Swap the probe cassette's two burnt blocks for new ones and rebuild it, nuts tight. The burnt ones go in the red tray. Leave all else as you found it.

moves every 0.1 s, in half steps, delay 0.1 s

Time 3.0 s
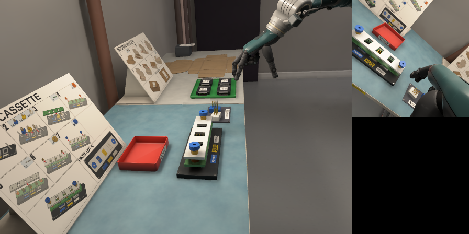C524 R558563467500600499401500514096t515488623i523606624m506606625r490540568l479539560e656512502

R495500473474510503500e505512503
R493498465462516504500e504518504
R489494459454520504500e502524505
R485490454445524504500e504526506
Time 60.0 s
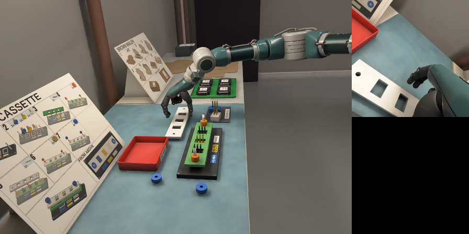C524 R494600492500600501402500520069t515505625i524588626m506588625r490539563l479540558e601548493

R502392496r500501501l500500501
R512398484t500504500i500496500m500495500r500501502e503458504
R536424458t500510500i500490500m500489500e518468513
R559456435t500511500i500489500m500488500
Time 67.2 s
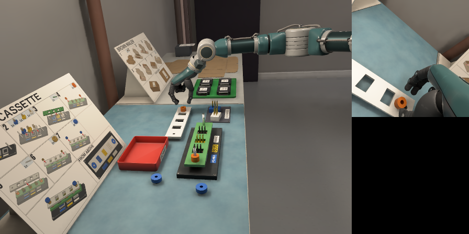C524 R499596514500600500402500521033t515522624i524571625m506571625r490540566l478539559e604546495

R503394490
R503394479
R506426443
R508466406
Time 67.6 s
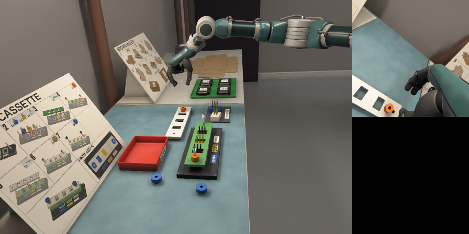C524 R499576511500600500402500521033t515522624i524571625m506571625r490540566l478539559e604540496

R511494383e508494506
R512500381
R510498380
R510500380
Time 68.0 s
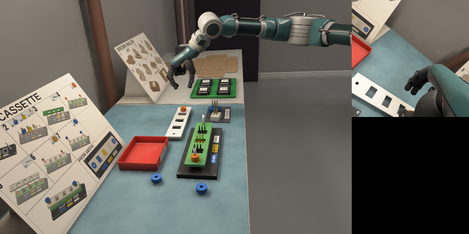C524 R500574488500600501402500521033t515522624i524571625m506571625r490540566l478539559e606538497

R511500378
R512498381e471498486
R510498380e466496479
R510498380e463496475
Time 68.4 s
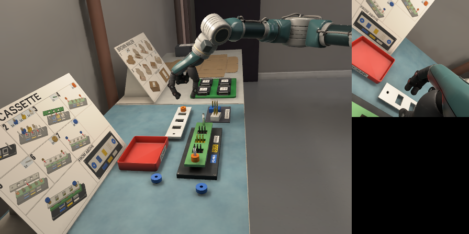C524 R502574463500600500402500521033t515522624i524571625m506571625r490540566l478539559e601538494

R510498380e459498471
R511498383e453494464
R511500383e448498456
R510500380e448494452
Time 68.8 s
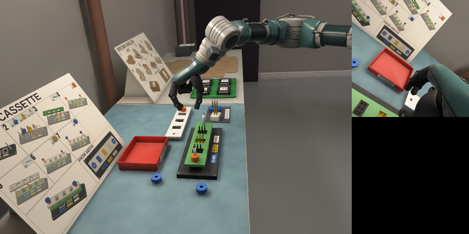C524 R503574439500600500402500521033t515522624i524571625m506571625r490540566l478539559e592537488

R509504382
R510514389
R508550426
R506588465
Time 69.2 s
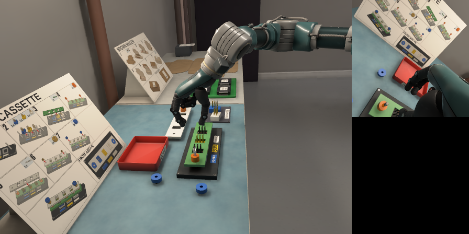C524 R504576416500600500402500520033t515522624i524571625m506571625r490540566l478539559e581536477

R504600493
R503588499e505540503
R501562498499500502500e505526503
R502538496t500502500i500498500m500497500e504516502
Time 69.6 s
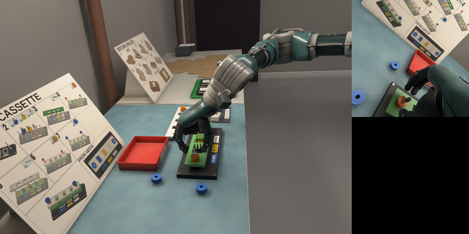C524 R505595414501600500402501520033t515522624i524571625m506571625r490540566l478539559e580545475

R502518496t500505500i500495500m500495500
R503508499t500505500i500495500m500495500
Rt500504500i500495500m500495500
Rt500504500i500495500m500495500
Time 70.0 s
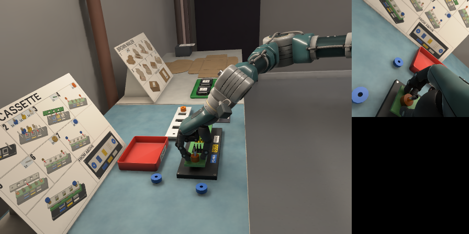C524 R505599414500600500402500520024t515527624i524566625m506566625r490540566l478539559e580547475

Rt500504500i500495500m500495500
Rt500504500i500495500m500495500
Rt499500500i500498500m500499500
Rt500505499i500498499m500498499r500500499
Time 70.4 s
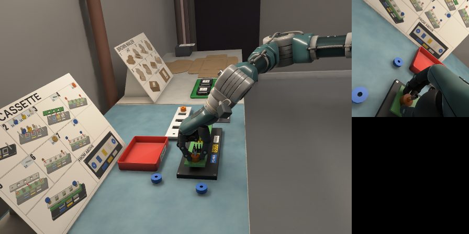C524 R504599414500600500402500520017t515529625i524561626m506561626r490540566l478539559e580547475

Rt501510497i499496498m500496497r500500497l501500498
Rt501513496i499495498m500494497
Rt501511497r500500497l501500497
Rt501511497i499494499m500494498r500500497
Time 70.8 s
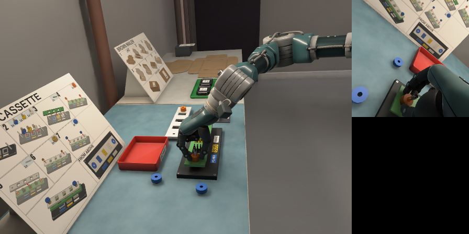C524 R505599414500600500402500520015t515531624i524561625m506561625r490540563l479539557e580547475

Rr500500497l501500498
Ri499494498r500500497l500500498
R501500498
Rr500501497l500500498
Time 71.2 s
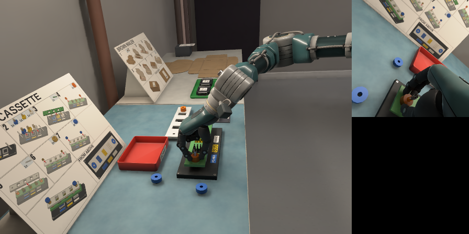C524 R505599414500600500402500520015t515531624i524561625m506561625r490540560l479539554e580547475

hold
Rt501508498i499496499m500495498l500501498
Rr499501499
Rl500501499
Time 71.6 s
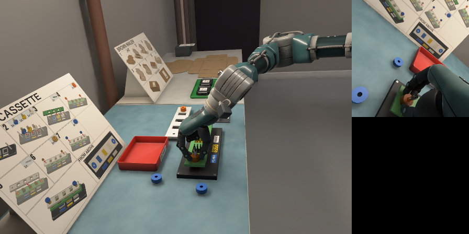C524 R504599414500600500402500520015t515531624i524561625m506561625r490541558l479540552e580547475

R501494498r500501499l500501499
R501482498
R501464498
R504450497
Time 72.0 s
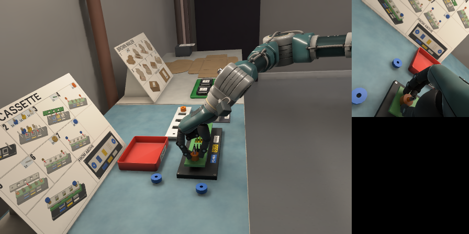C524 R504597414500600500402500520016t515530624i524561625m506561625r490542557l478541551e580547475

R504442497
R501438498r499501499
R496448513t501509498
R490472544l500501500e518484522
